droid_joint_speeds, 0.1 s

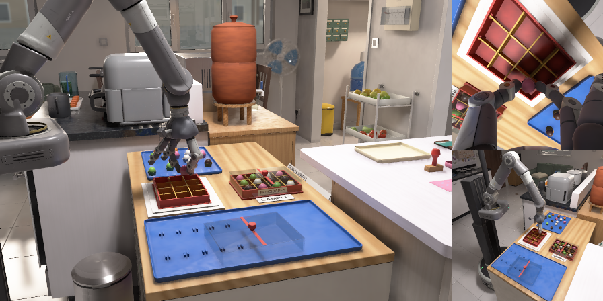R joints -3 31 -1 120 -13 32 -116, 524 0 84, 3 -5 -100, -39 92 -5, 27, tips 0 -25 176, 30 125 157, 0 25 177, -30 125 157. Torso joints 808. Base. Camera -8 -1214 535, 47 83 -29, 87 -50 -1

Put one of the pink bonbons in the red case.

[0.62, 0.01, 0.12, -0.01, -0.14, -0.03, -0.70, 0.92, 0.000, 0.000, 0.000, 0.000, 0.000, 0.000, 0.000, 0.000, 0.000, 0.000, 0.000, 0.000, 0.000, 0.000, 0.000, 0.00]
